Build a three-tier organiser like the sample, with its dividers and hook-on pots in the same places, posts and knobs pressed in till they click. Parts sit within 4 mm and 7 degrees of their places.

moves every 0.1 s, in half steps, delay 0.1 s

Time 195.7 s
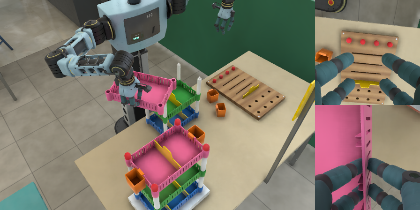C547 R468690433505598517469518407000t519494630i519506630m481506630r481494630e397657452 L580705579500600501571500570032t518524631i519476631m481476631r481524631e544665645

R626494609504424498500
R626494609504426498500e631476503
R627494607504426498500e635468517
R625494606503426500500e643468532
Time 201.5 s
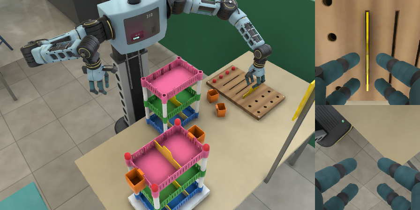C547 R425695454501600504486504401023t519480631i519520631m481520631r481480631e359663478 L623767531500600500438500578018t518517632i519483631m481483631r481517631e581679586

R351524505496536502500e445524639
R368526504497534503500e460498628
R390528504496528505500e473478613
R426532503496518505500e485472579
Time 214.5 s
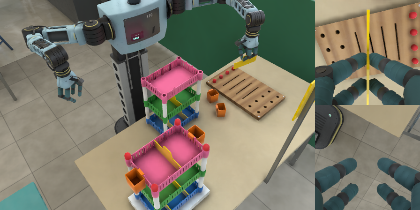C547 R394705455500600500460500408023t519480631i519520631m481520631r481480631e347665513 L601717531501600499459501591000t519507630i519494631m481494631r481508630e579665604

L354446490503550503500
L355448485503550503500
L355448477503550503500
L357448468500552503500e515480439
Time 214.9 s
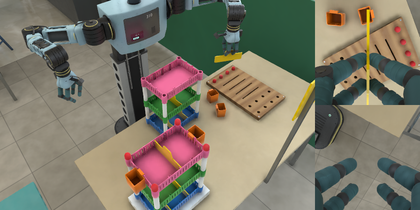C547 R394705455500600500460500408023t519480631i519520631m481520631r481480631e347665513 L576707528501600500488500599000t519507630i519494631m481494631r481508630e579664605

L360446458500552503500e517472418
L363446452500552503500e514468397
L366446442500552503500e506464375
L368448436500552503500e495462363
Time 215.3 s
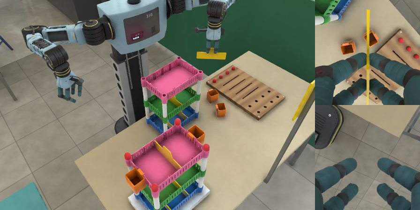C547 R394705455500600500460500408023t519480631i519520631m481520631r481480631e347665513 L552698521501600500518500598000t519507630i519494631m481494631r481508630e582660592

L373448427500550503500e482458357
L376448421500550503500
R497498503 L378448415500550503500
L379448414500550503500
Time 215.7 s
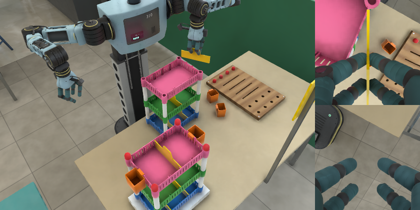C547 R394705455500600500460500408023t519480631i519520631m481520631r481480631e347665513 L531689508501600500546499589000t519507630i519494631m481494631r481508630e580653568

L381450415499550502500e423452375
L385460419499548502500e416446395
L406496434499540502500e429468419
L432534453499528502500e453496444
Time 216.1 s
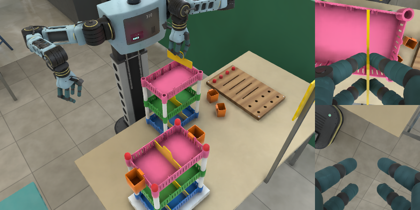C547 R393705455500600500460500408023t519480631i519520631m481520631r481480631e347665514 L511681493501600501570498572000t519507630i519494631m481494631r481508630e567645545

L464554475499516502500
L485552490
L496534499
hold
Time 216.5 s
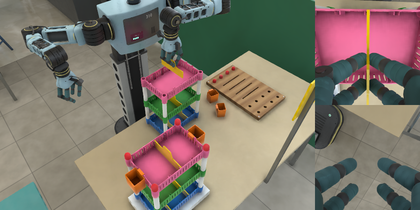C547 R393705455500600500460500408023t519480631i519520631m481520631r481480631e347665514 L505689488501600501576499565000t519507630i519494631m481494631r481508630e561645537

hold
hold
hold
Lt500491496m500515492r500485492
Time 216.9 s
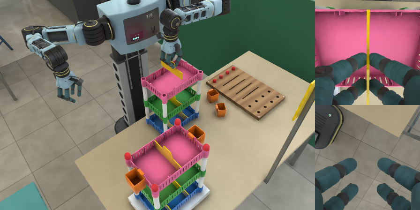C547 R393705455500600500460501408023t519480631i519520631m481520631r481480631e347665514 L504691488501600501576499565000t519507630i519494631m481494631r481508630e561646537

hold
L503498503
hold
L502498504
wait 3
L503514503
L502528501
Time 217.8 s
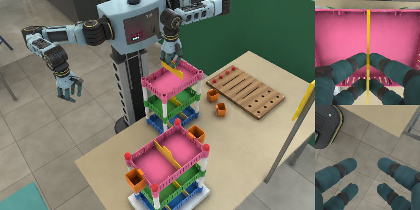C547 R393705455500600500460501408023t519480631i519520631m481520631r481480631e347665514 L505691488501600501576499565000t519507630i519494631m481494631r481507630e562646537

L502540501
L502544504
L502546504
L502544504
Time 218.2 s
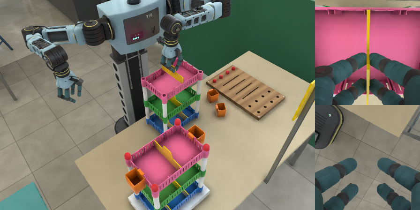C547 R393705455500600500460501408023t519480631i519520631m481520631r481480631e347665514 L505697488501600501576499565000t519507630i519494631m481494631r481507630e562649537

L500540503
L500534503
L500522503
hold
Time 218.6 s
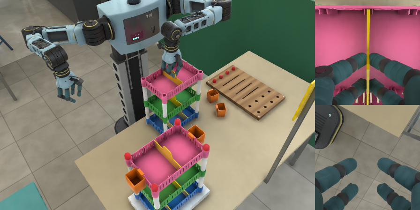C547 R393705455500600500460501408023t519480631i519520631m481520631r481480631e347665514 L505704488501600501576499565000t519507630i519494631m481494631r481507630e563653537

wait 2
Lt500493498i500512495m500511495r500489495
Lt500498499i500504498m500504498r500496498
Lt500501500i500499500m500499500r500501500
Lt500503500i500497500m500497500r500503500
Lt500505500i500495500m500495500r500505500
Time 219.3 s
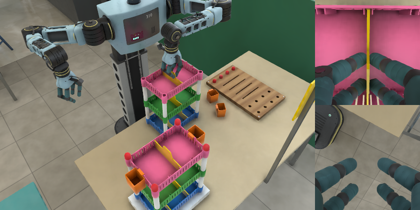C547 R393705455500600500460501408023t519480631i519520631m481520631r481480631e347665514 L505705488501600501576499565001t519509631i519492631m481492631r481509631e563653537

Lt500518500i500481500m500481500r500518500
Lt500515500i500483500m500483500r500515500
Lt500510500i500488500m500488500r500511500
hold
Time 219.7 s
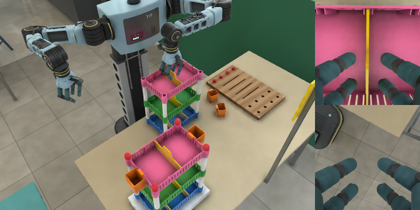C547 R393705455500600500460501408023t519480631i519520631m481520631r481480631e347665514 L505705488501600501576499565031t519524631i519477631m481477631r481523631e563653537

hold
hold
L500498503
L500492503
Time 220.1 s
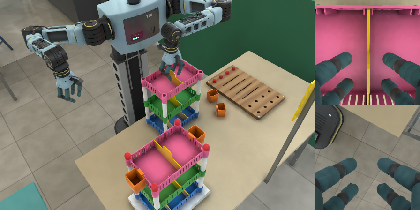C547 R393705455500600500460501408023t519480631i519520631m481520631r481480631e347665514 L505705488501600501576499565035t519526631i519474631m481474631r481526631e563653537

L500472503
L502444504e496470505
L503404505499498502500e492456506
L508376512499494502500e491442514
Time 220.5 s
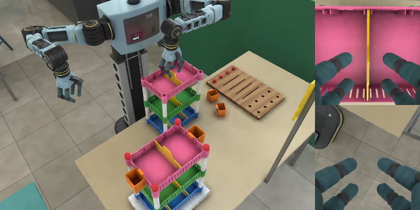C547 R393705455500600500460501408023t519480631i519520631m481520631r481480631e347665514 L505699488501600501576499565035t519526631i519474631m481474631r481526631e563651537

L527370533500484500500
L550390555500470500500
L573452578500456500500
L589518590500446500500
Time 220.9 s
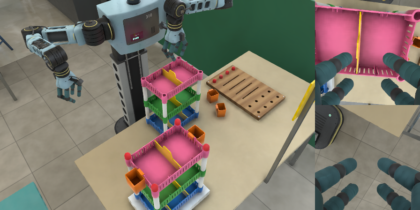C547 R393705455501600500460501408023t519480631i519520631m481520631r481480631e347665514 L510679493500600500568500573035t519526631i519474631m481474631r481526631e564642542

L593570597503444500500
L592594596503444500500e566550621
L586602593503446500500e555552630
L584606592503446500500
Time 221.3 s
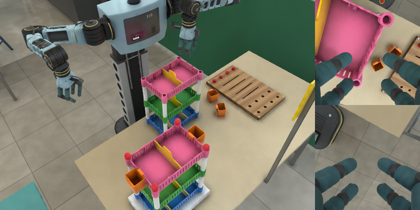C547 R393705455501600500460501408023t519480631i519520631m481520631r481480631e347665514 L524687507500600499545501589035t519526631i519474631m481474631r481526631e577648561

L584606592503446500500
L584604592501446498500
L586604591501446498500
L584604592501448498500
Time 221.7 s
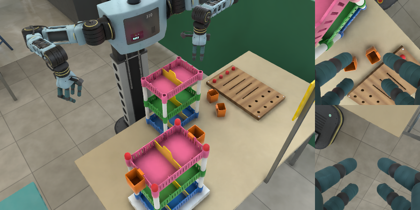C547 R393705455501600500460501408023t519480631i519520631m481520631r481480631e347665514 L541708524500600500510500600035t519526631i519474631m481474631r481526631e582658585

L584604592501448498500
L584602592501448498500
L584602589501446498500
L584604589501448498500
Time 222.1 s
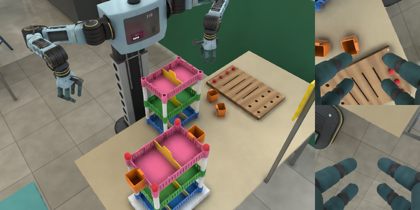C547 R393705455500600500460501408023t519480631i519520631m481520631r481480631e347665514 L555726540499600500478500598035t519526631i519474631m481474631r481526631e577666611

L584606589501448498500
Re498500499 L582610585500450497500e453502562
L572620576500456497500e472502534
L559628563500464497500e493506505
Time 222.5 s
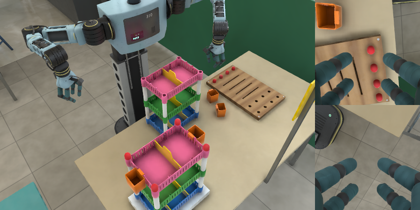C547 R393705455500600500460501408023t519480631i519520631m481520631r481480631e347665514 L570745554499600500449500586035t519526631i519474631m481474631r481526631e568666626

L540626542501476498500e514506480
L526616525501486498500e527512465
L514592512
L506566505
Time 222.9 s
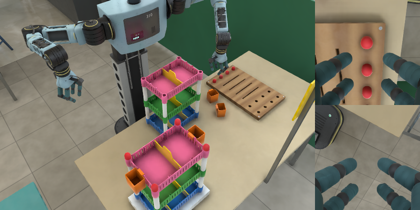C547 R393705455500600500460500408023t519480631i519520631m481520631r481480631e347665514 L576764561499600500438499578035t519526631i519474631m481474631r481526631e569668625

L500536503
L499516502498500499500
hold
hold
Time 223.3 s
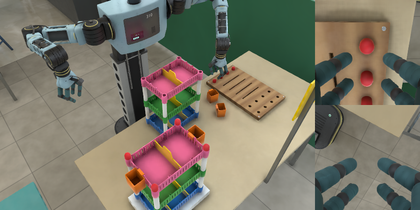C547 R393705455500600500460500408023t519480631i519520631m481520631r481480631e347665514 L577773562500600500437500578035t519526631i519474631m481474631r481526631e571669620

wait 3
L498500499
hold
L498500499
hold
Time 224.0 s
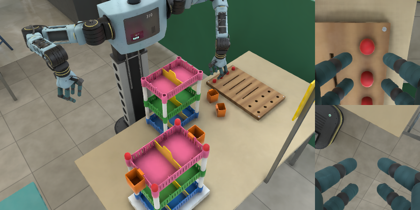C547 R393705455500600500460500408023t519480631i519520631m481520631r481480631e347665514 L577773562500600500437500578035t519526631i519474631m481474631r481526631e572669620

hold
L498518499
L498536499
L498548499
L500544500
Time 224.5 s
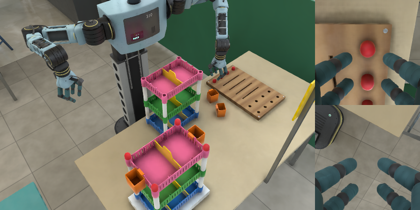C547 R393705455500600500460500408023t519480631i519520631m481520631r481480631e347665514 L577775561500600500437500578035t519526631i519474631m481474631r481526631e573670618

L499530502
hold
hold
hold
